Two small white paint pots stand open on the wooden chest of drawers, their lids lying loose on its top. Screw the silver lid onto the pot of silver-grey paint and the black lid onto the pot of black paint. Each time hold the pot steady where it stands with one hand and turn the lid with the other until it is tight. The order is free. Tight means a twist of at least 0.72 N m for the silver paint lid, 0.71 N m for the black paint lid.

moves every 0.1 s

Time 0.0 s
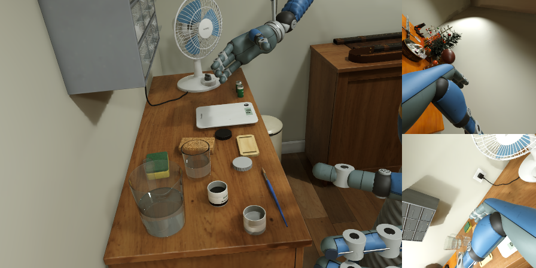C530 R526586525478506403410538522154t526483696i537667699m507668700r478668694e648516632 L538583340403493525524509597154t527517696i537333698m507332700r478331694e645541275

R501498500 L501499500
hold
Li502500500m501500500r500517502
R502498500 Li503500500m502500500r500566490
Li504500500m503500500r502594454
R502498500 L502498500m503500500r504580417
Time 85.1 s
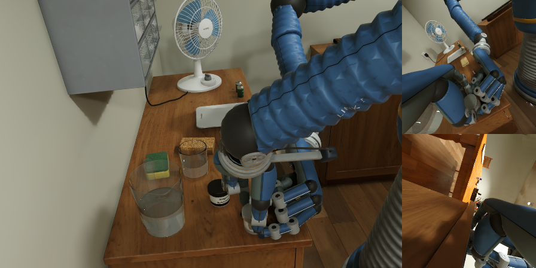C530 R520640393413527460542500409023t527541698i528609699m511572601r481569590e568549534 L518630392500600499511499401059t526467698i542382700m511384700r482433592e592497320

L502496502500442501500m500499500r500502506
L502496502500445501500i500501500r500502509
L502497500500460501500r500501509
L501497499500478501500r500500507
Lr500500505
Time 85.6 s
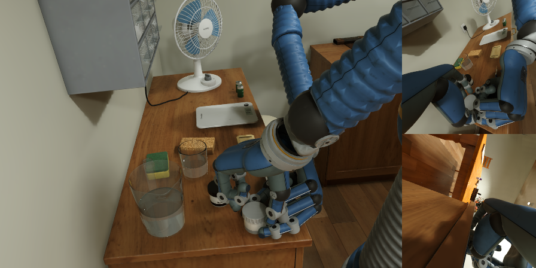C530 R520640393413527459542500409023t527541698i528609699m511572601r481569590e568549534 L518629392500600500570500428059t526468698i542383700m511383700r482435602e596480324

Lr500500504
hold
Rt501521495 Lr500500502
L502498502
R501498502
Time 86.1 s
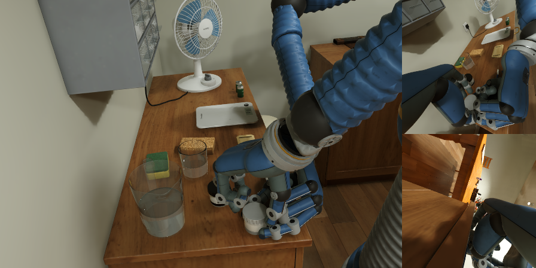C530 R520640393413527459542500409023t527541698i528609699m511572601r481569590e568549534 L518629391500600500571500429059t526468698i542383700m511383700r482435606e596480324

L502498502
L502498502
hold
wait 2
L501500501t500496500i500505500m500505500
L501502501t500488500i500513500m500513500
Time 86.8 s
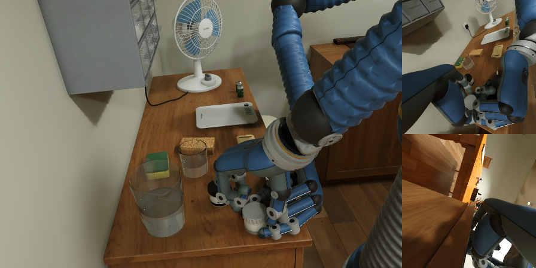C530 R520640393413527460542500409023t527541698i528609699m511572601r481569590e568549534 L518629392500600500570500429054t526466698i542386700m511385700r482435607e596480324

Li500513500
L501501501500503500500t501500500i500502500m500501500
L502502501500518500500t501492498i499502498m500501498r500500498
L502502501500536500500t501485497i498505498m500504497r500500495e494542480
L502501500500550500500t501481496i499508498m500507497
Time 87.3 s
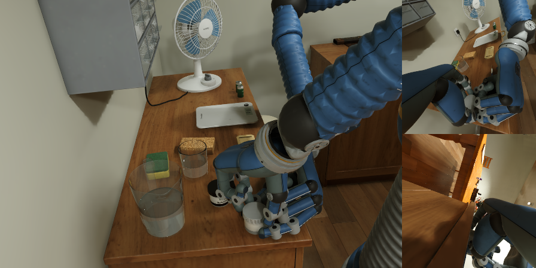C530 R520640393413527460542500409023t527541698i528609699m511572601r481569590e568549534 L518630392500600499559499419050t527465698i542389700m511389699r482435604e596484322

L501500499500556500500i499509498r500500495
L502500499501558500500t501481496i499510498m500507498r500500495
L502500499501555500500
L502500500501540500500r500499496
L502500500m500508498r500499496
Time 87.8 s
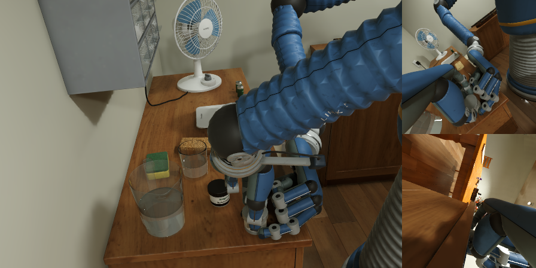C530 R520641393413528460542500409023t527541698i528609699m511572601r481569590e568549534 L518630392499600500484500401049t527464698i542389700m511389699r482434596e589502322

hold
Lr500499496
L502500500
Lr500498497
L501499501t500491499i499505499m500504499r500499500
L501498501t501500500i500501500m500501500r500501502
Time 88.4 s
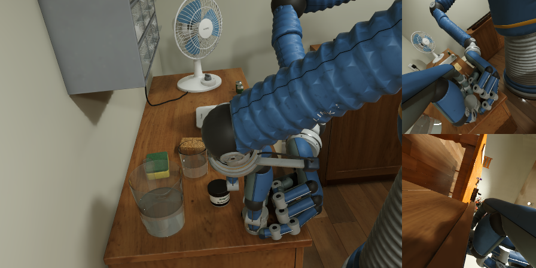C530 R520640393413527460542500409023t527541698i528609699m511572601r481569590e568549534 L518630392500600500481500402049t527464698i542389700m511389700r482432591e588503324

L502497501t500502500i500498500m500499500
L502497500t500502500i500497500m500497500
L502497500500490500500t500503500i500496500m500496500
L501497500500473500500t500503500i500497500m500496500
L501497501500457500500t500502500
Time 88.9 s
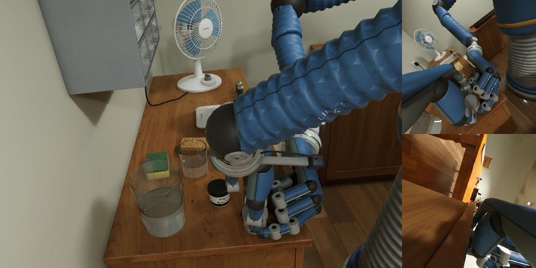C530 R520640393413527460542500409023t527541698i528609699m511572601r481569590e568549534 L518630392500600500490500401057t527468698i542384700m511385700r482434593e589501322

L502496501500447500500t500500499i500498500m500497500r500501503
L502496502501443501500t500499500r500501507
L502496502501442501500m500499500r500501509
L501496501500451501500
R501498501 L501497500500469501500r500500504
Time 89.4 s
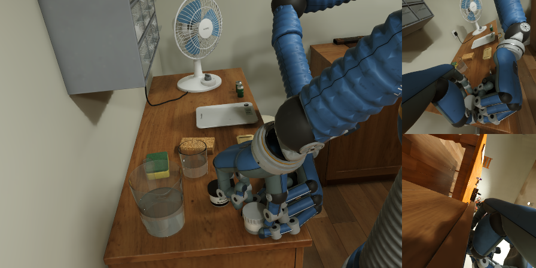C530 R520640393413527460542500409023t527541698i528609699m511572601r481569590e568549534 L518629392501600500561500421060t527468698i542382700m511382700r482435602e596484321

Lr500500502
Lr500500502
L501498500499500500500r500500502
Lr500500502
hold
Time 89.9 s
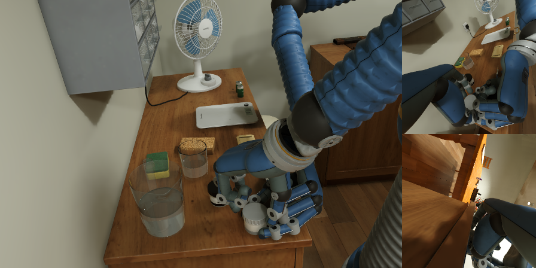C530 R520640393413527459542500409023t527541698i528609699m511572601r481569590e568549534 L518629392500600500571500429059t527468698i542382700m511382700r482435606e596480324

L502498502t499496500i500506500m500505500
R501498501 L502501501t499488500i500513500m500513500
L501503501i500514500m500513500
Lt500500499i499502499m500501499
L502503500500503500500t501493498i499503498m500501498r500500499
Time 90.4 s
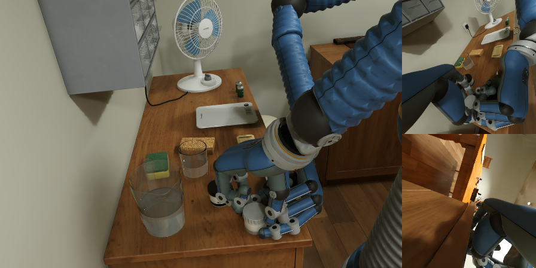C530 R520640393413527460542500409023t527541698i528609699m511572601r481569590e568549534 L518629392500600500570500429050t526465699i543390701m511390701r482435606e596480325

L502503501500518500500t501485496i498505497m499503497r500500495
L502501501500536500500t502481497i499509498m499507498e496543477
L501501500500550500500r500500495
L501501499501556500500r500500495
L501501499501558500500t501483497
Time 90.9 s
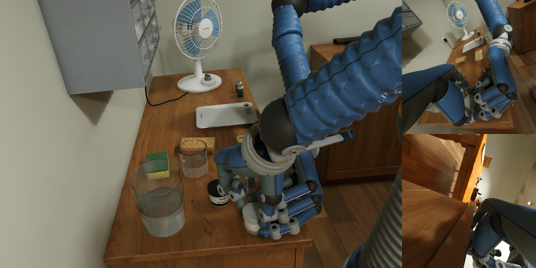C530 R520641393413528460542500409023t527541698i528609699m511572601r481569590e568549534 L518630392500600499531499405049t527464698i542389700m510390699r482435599e594492319

L502501499501555500500r500499496
L502501500501539500500r500499496
L502501500501522500500
R502497501 Lr500499496
hold
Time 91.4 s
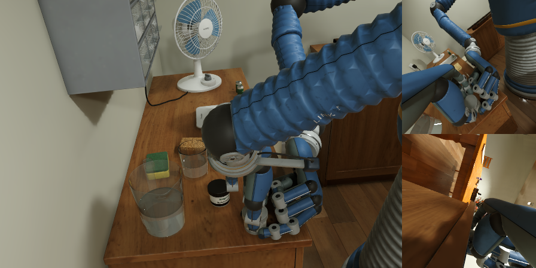C530 R520640393413527460542500409023t527541698i528609699m511572601r481569590e568549533 L518630392499600500481500402049t527464698i542389700m510389699r482434593e588504322

Lr500498497
L502501501
L502500501t500491498i499504499m500503499r500499500
L502498501t501500500i500501500m500501500r500501501
L502497500t500502500i500498500m500498500
Lt500503500i500497500m500497500
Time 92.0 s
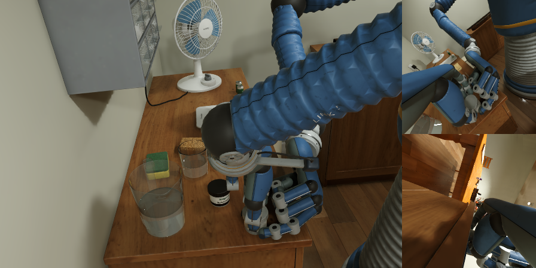C530 R520640393413527460542500409023t527541698i528609699m511572601r481569590e568549534 L518629392499600500481500402052t527466698i542387700m510388700r482433592e588504323

R501498501 L502497500500490500500t500503500i500496500m500496500
L501498501499473500500t500503500i500497500m500497500
L501497502499456500500t500501500m500498500
L501496502500446500500i500498500m500498500r500501505
L502496502501442501500i500499500r500502509
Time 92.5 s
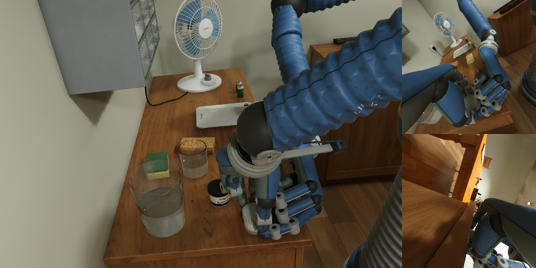C530 R520640393413527459542500409023t527541698i528609699m511572601r481569590e568549534 L518630392501600499526499403059t527468698i542383700m510383700r482434594e593496318

L502496502501442501500r500503510
L502496501501452501500r500501507
R501498501 L501496499500469501500r500500504
L501497499
L501498499r500500502
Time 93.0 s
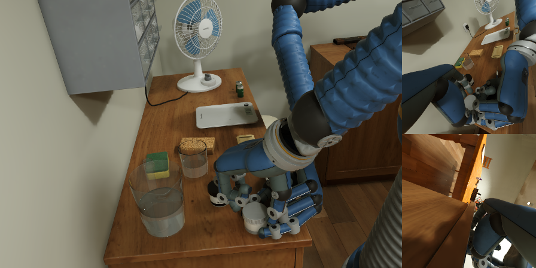C530 R520640393413527459542500409023t527541698i528609699m511572601r481569590e568549534 L518629392500600500571500430059t527468698i542383700m510383700r482435604e596480323

Lm501500500r500500502
Lr500500502
hold
Lr500500501
R501498501
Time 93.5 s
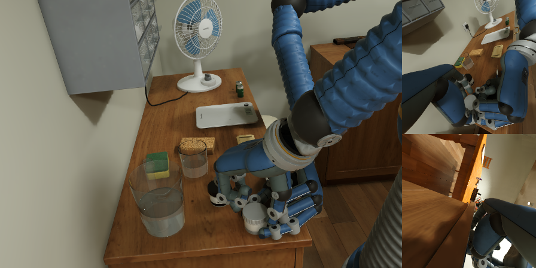C530 R520640393413527459542500409023t527541698i528609699m511572601r481569590e568549534 L518629392500600500571500429059t527468698i542383700m511383700r482435606e596480324

L500498501
R501498501
L500498501
hold
hold
L501500501t500492500i500509500m500509500
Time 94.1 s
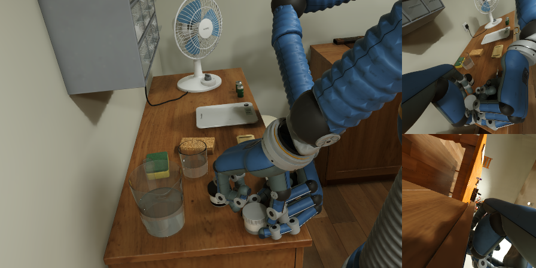C530 R520640393413527460542500409023t527541698i528609699m511572601r481569590e568549534 L518629392500600500570500429059t527468698i542383700m511383700r482435606e596480324

L501502501t500488500i500513500m500512500
Lt500489500i500513500m500512500
L501501501500502500500t500498499i499501499m500501499
L502502501500511500500t501490498i499503498m499502498r500500497
L502502501500522500500t501483496i498505498m499504497r500500495
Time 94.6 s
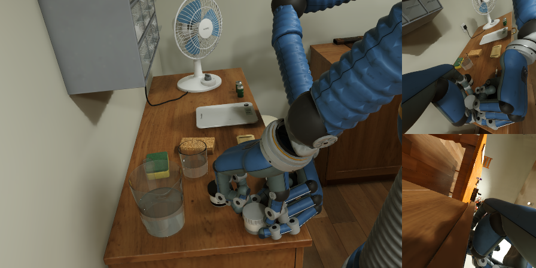C530 R520641393413527460542500409023t527541698i528609699m511572601r481569590e568549534 L518630392500600500567500425050t527465698i542389700m511390699r482435605e596481324

L501501500500531500500t501481496i499508498m499506497e497540478
L501500500500535500500i499509498m500507498r500500495
L501500500501536500500r500500495
L502500500501535501500
L502500500501525501500r500499496
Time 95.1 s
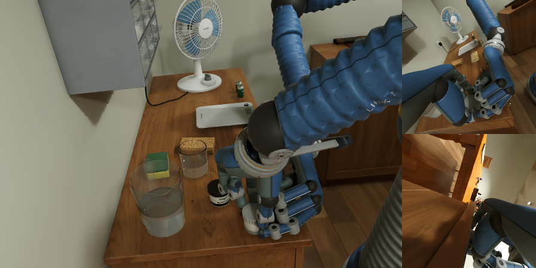C530 R520640393413528460542500409023t527541698i528609699m511572601r481569590e568549534 L518630392500600499525499403048t527464698i542389700m511390699r482435597e594494317

Lr500499496
L502500500501505500500
Lt499483497r500499496
hold
hold
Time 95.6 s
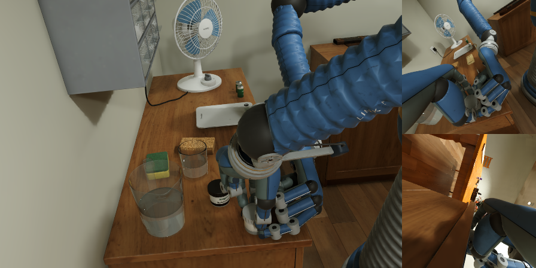C530 R520640393413527460542500409023t527541698i528609699m511572601r481569590e568549533 L518630392500600500518500402048t528464698i542389700m511390699r482434592e594498317

Lr500498498
L502499501t499491498i499505499m500504499r500499500
L502497501t501500500i500500501m500501500r500501501
L501496501t500502500i500498500m500498500
Lt500503500i500497500m500497500
L501496501499491500500t499503500i500496499m500496500
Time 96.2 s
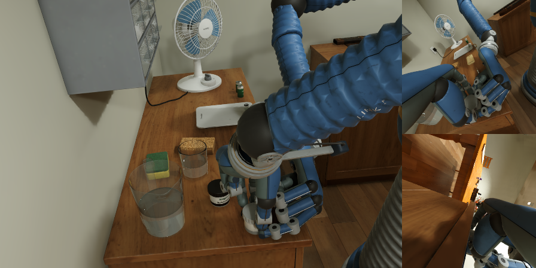C530 R520640393413527460542500409023t527541698i528609699m511572601r481569590e568549534 L518629392500600500518500402054t528467698i542386700m511387699r482434592e594498316

L501497501499475500500t499503500m500497500
L502497502499459500500t499501500i500497500m500496500r500501505
L502497502500450500500t499500500r500501509
L502497501500456501500r500501509
L501499500500471501500r500500508
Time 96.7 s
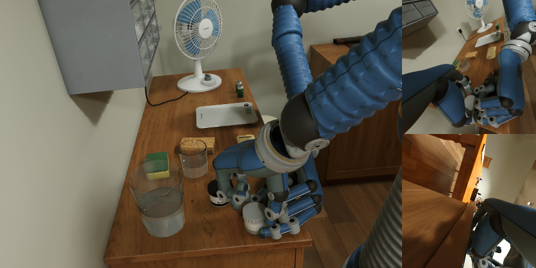C530 R520640393413527460542500409023t527541698i528609699m511572601r481569590e568549534 L518629392500600500566500425060t527468698i542383700m511383699r482435601e596484321

L501501499r500500505
Lr500500504
R501498500
hold
Lr500500501
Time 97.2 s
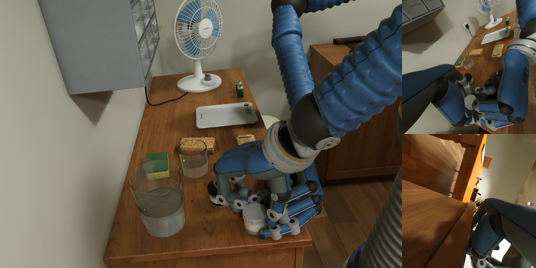C530 R520640393413527459542500409023t527541698i528609699m511572601r481569590e568549534 L518630392500600500571500429060t527468698i542383700m511383699r482435606e596481324

hold
L501498501t499496500i500505500m500504500
Lt499488500i500512500m500512500
R501499501 L502498500i500512500m500512500
Lt500502500i500503500m500507500
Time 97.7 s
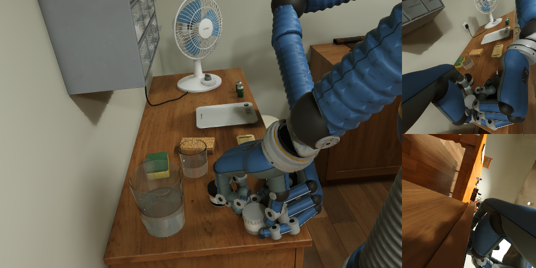C530 R520640393413527460542500409023t527541698i528609699m511572601r481569590e568549534 L518630392500600500571500429049t526465699i542390701m511390701r482435606e596481324

Lt501491498i499503498m500502498r500500498
Lt502481496i498507498m500505497r500500495
Lt502473494i498510497m500508496
L501500501r500500495
L501501501i499514497m500512496r500500495
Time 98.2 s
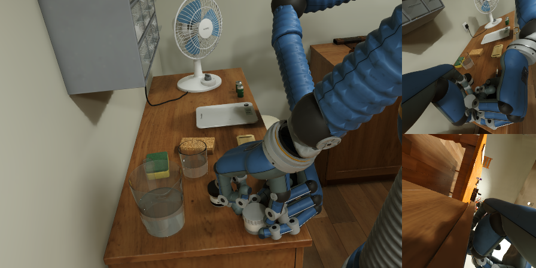C530 R520641393413527460542500409023t526541698i528609699m511572601r481569590e568549534 L518630392500600500571500429048t527463698i542389700m511389699r482435601e596481324

L501503501
L501504501r500499496
Lr500499496
hold
Lr500499496
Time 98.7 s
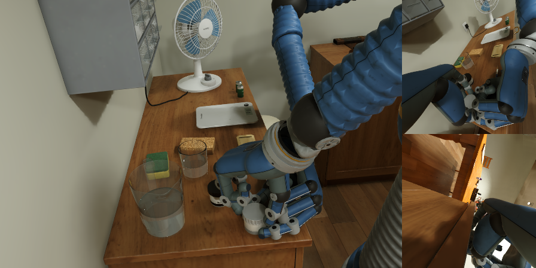C530 R520641393413527460542500409023t527541698i528609699m511572601r481569590e568549534 L518630392500600500571500429048t527463698i543390700m511389699r482434594e596481324

hold
Lr500498497
hold
L502503500500504500500m499511497r500498498
L501504501500510500500
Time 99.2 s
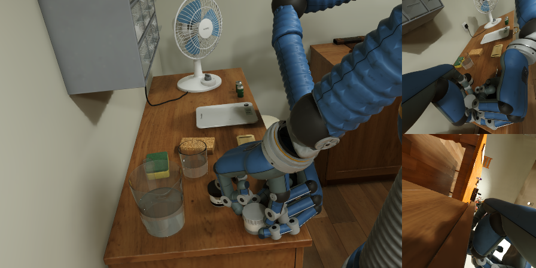C530 R520641393413527460542500409023t527541698i528609699m511572601r481569590e568549534 L518630392500600500569500428048t527463698i543390700m511390699r482432590e596481324

L501504500500516500500
L501504500500520500500
L502504500500522500500
L502504500500521500500t498475494i498513497m500509497
L503505500501520500500
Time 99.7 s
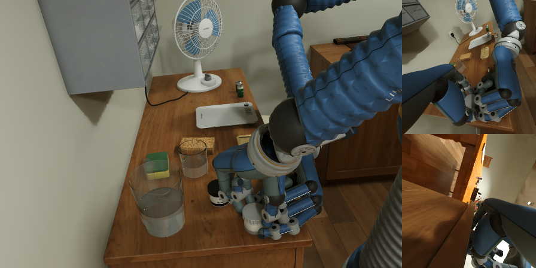C530 R520641393412527460541500409023t527542698i528610699m511572601r481569590e568549533 L517630392500600499549499413048t531463698i542389700m510391699r482431590e596489319

L503505500501519501500e495531491
L503504500501519501500t494475494m501508498e493531494
L503504500501518500500
L503504500500518500500
L502505500500518500500t492476494
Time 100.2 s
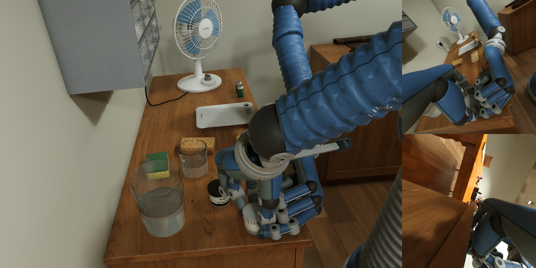C530 R520641393412527461541500409023t527543697i527611700m511572601r481569590e568549533 L517631392500600500527500404048t532463698i542388700m511391699r482431590e595496316

L503504501500516500500
Rt500519495
Lt490476494
L503504500500504500500
hold
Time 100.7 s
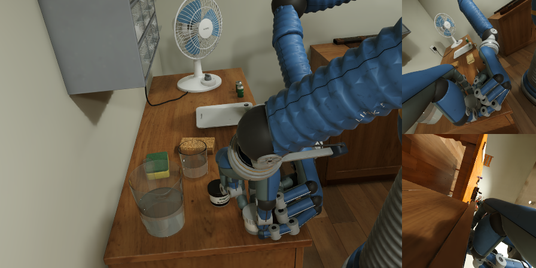C530 R520641394412527462540501408022t527544697i527612700m511572601r481569590e568549533 L517631392500600500518500402048t532463698i542388700m511391699r482431590e593499317

hold
L502504500500506500500t489476494i499514497
L502504500500508500500
L502504501500508500500
Lt488476494
Rt499517496
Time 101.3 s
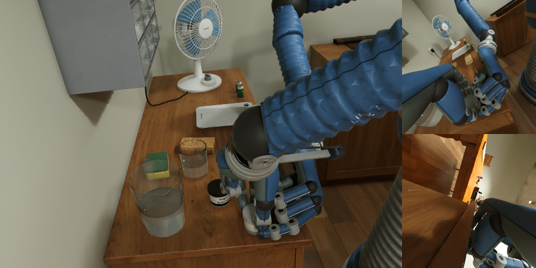C530 R520641394412527462540501408022t527544697i527612700m511572601r481569590e568549533 L517631392500600500514500401048t532463698i542388700m511391699r482431590e593500317

L503504501500504500500
Lt487476494
hold
Rt499509498i502487497 L502503500500502500500t493488498i500507499m500504499
Rt500501500i500499500 L502500500500499500500t501500500i500500501m500501500
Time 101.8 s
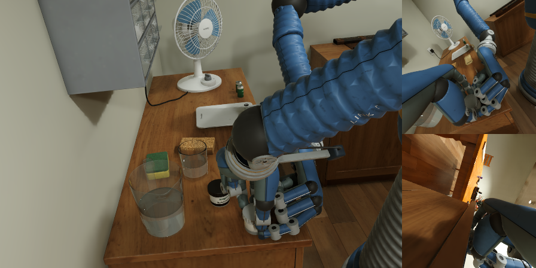C530 R520641394412527462540500408023t527544697i527612700m511572601r481569590e568549533 L518631392500600500513500401048t531463698i542389700m510391699r482431590e593500317

R502497500t500499500i500501500 L502498500500496500500t501501500i500498500m500499500
Rt501498500i500503500 L502497501500494500500t500503500i500497500m500497500
Rt501497500i500503500 L503497501500494500500t499503500i500496499m500496500
Rt500491500i499507499m500499505r500498504 Lt498507500i500492500m500490500r500502504
R504495503t499480501i499513500m500499509r500498508 L502493501t497515500i500487500m500484500r500503509
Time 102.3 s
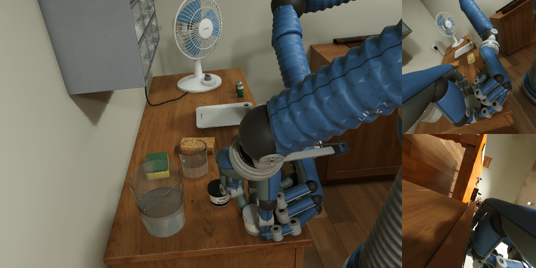C530 R520640393413527460542500409028t527540697i527616700m511572601r481569590e568549534 L518630391500600500520500402056t531467698i542384700m510387699r482431590e594498316

R510492506m500499509r500498508 L502488501t496511500m501487500r500503512
R519486510t499489501i500506500m500500510r500499509 L503480500t497506500r500502510
R527481514t500497500m500500509r500498508 L505472498r500501507
R534475517m500499508r500498507 L509465495t499499500r500500504
R540471519 L513461492r500500503
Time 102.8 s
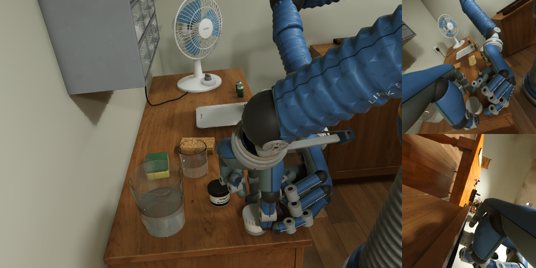C530 R528636397413527459542500409051t526522698i526627700m511570618r481565605e568544537 L519623391500600500521500402081t527479698i542372700m511372699r482435605e597493315

R543469521 L517460489
R545467522 L520460486
R543469521 L521464485
R539471520 L521468485
R533476516 L519475487
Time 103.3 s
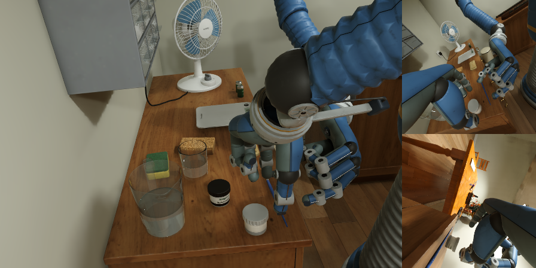C530 R545624404413528459543500410051t526522698i526627700m511570619r481565606e568535544 L526608385499600500521500402080t527478698i542372700m511372699r482435606e607483308

R526480513 L516480489
R520485510 L513485492
R514489508 L509490494
R510492505 L506492497
L504496499
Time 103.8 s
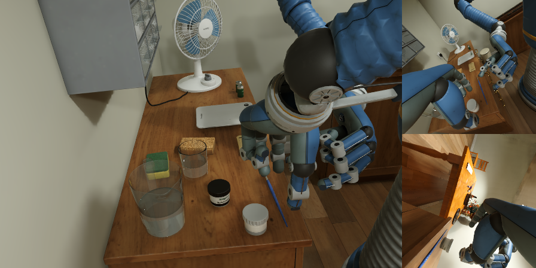C530 R553618408413528459542500409051t526522698i526627700m511570619r481565606e568532547 L530603381499600500521500402080t527478698i542372700m511372699r482435606e613479305

hold
hold
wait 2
L502498501
L502498500
hold
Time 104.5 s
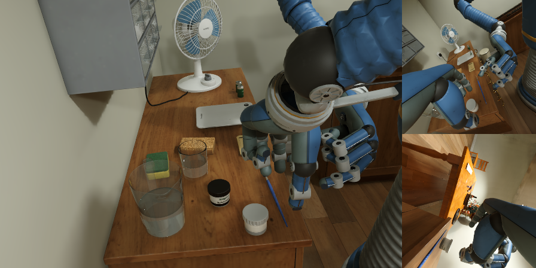C530 R553618408413527459542500409051t526522698i526627700m511570619r481565606e568531546 L531603381500600500521500402080t527478698i542372700m511372699r482435606e613479305

hold
hold
hold
hold
hold
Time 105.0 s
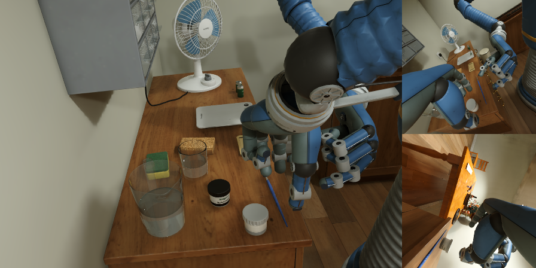C530 R553618408413527460542500409051t526522698i526627700m511570619r481565606e568532546 L531603381500600500521500402080t527478698i542372700m511372699r482435606e613479305

hold
hold
hold
hold
hold
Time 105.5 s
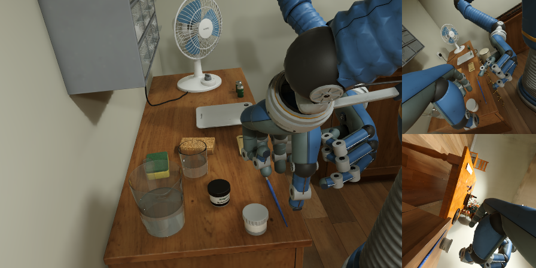C530 R553618408413527460542500409051t526522698i526627700m511570619r481565606e568532546 L531603381500600500521500402080t527478698i542372700m511372699r482435606e613479305

done
